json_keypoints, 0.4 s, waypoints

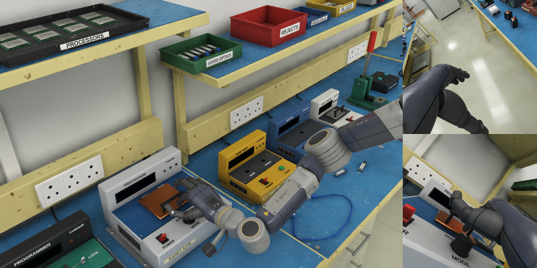R 478 -651 93, 0 -76 -64, 1 -64 76, 0, tips 78 75 78, 21 54 126, 4 102 125, -13 103 122, -29 101 103. L 473 -9 386, -2 -18 -98, -100 -7 3, 96, tips 15 12 123, 21 -106 124, 4 -106 125, -13 -107 122, -28 -104 102. Camera 979 -38 836, -57 -61 -54, -72 69 -2
{"right": {"points": [477.9, -559.7, 170.7, 478.2, -645.0, 85.8, 478.3, -657.9, 101.1], "thumb": [78.3, 75.0, 78.4], "index": [20.8, 54.1, 125.9], "middle": [4.0, 102.5, 125.3], "ring": [-12.5, 102.6, 121.7], "little": [-28.9, 101.5, 103.4]}, "left": {"points": [475.2, 11.9, 504.2, 415.4, -13.1, 387.7, 531.1, -5.5, 384.5], "thumb": [15.0, 12.0, 123.1], "index": [21.1, -105.6, 124.2], "middle": [4.0, -106.2, 125.3], "ring": [-12.6, -106.9, 121.5], "little": [-28.2, -104.4, 102.2]}}

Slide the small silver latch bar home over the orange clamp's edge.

{"right": {"points": [427.8, -554.0, 181.4, 428.6, -638.5, 95.6, 428.7, -651.9, 111.3], "thumb": [78.4, 76.3, 78.4], "index": [20.8, 53.9, 126.0], "middle": [3.9, 102.3, 125.3], "ring": [-12.6, 102.7, 121.6], "little": [-26.9, 101.5, 103.6]}, "left": {"points": [474.6, 12.1, 504.6, 414.9, -12.9, 388.2, 530.6, -5.4, 384.9]}}
